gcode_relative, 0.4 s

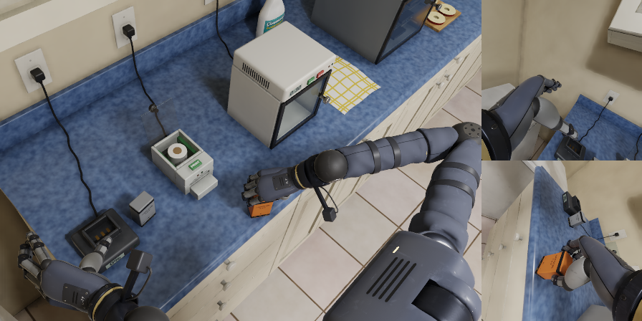R 432 -213 67, 30 -10 -95, 49 87 6, 46, tips 15 19 124, 21 79 125, 4 80 125, -12 74 122, -28 75 109. L 507 223 334, 77 -41 -50, -58 -78 -25, 96, tips 15 12 123, 21 -106 124, 4 -106 125, -13 -107 122, -28 -104 102. Camera 137 285 1023, 36 -46 -81, -70 -71 9

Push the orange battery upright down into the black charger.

T1 G91 G1 X-0.5 Y-0.2 Z18.3 A0.0 B0.0 C0.0 S31.7
T1 M100 (thumb) -1.9 -13.5 5.8
T1 M100 (index) 0.6 8.9 3.0
T1 M100 (middle) -0.3 4.0 1.5
